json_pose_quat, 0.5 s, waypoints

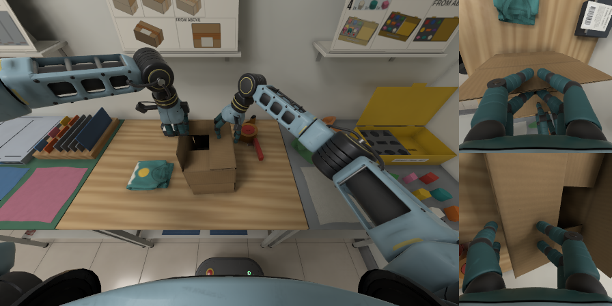R 574 33 204, -2 46 -89, -9 89 46, 59, tips 18 -66 131, 19 9 131, -19 10 131, -19 -70 130. L 520 167 272, 20 1 -98, 98 7 20, 4, tips 18 10 131, 19 -10 131, -19 -10 131, -19 10 131. Base. Head 0 52. Camera 130 1 639, 62 0 -79, 0 -100 0
{"right": {"position": [0.574, 0.033, 0.204], "rotation": [0.002, -0.045, 0.971, 0.235], "gripper": 0.059, "thumb": [0.018, -0.066, 0.131], "index": [0.019, 0.009, 0.131], "middle": [-0.019, 0.010, 0.131], "ring": [-0.019, -0.070, 0.130]}, "left": {"position": [0.520, 0.167, 0.272], "rotation": [0.070, 0.678, 0.728, 0.074], "gripper": 0.004, "thumb": [0.018, 0.010, 0.131], "index": [0.019, -0.010, 0.131], "middle": [-0.019, -0.010, 0.131], "ring": [-0.019, 0.010, 0.131]}, "base": [0.000, 0.000, 0.000], "head": [0.001, 0.900]}

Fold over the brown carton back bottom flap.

{"right": {"position": [0.575, 0.033, 0.198], "rotation": [-0.012, -0.041, 0.951, 0.306], "thumb": [0.019, -0.066, 0.131], "index": [0.019, 0.010, 0.132]}, "left": {"position": [0.532, 0.165, 0.274], "rotation": [0.069, 0.672, 0.733, 0.078], "middle": [-0.019, -0.009, 0.131], "ring": [-0.019, 0.010, 0.132]}}
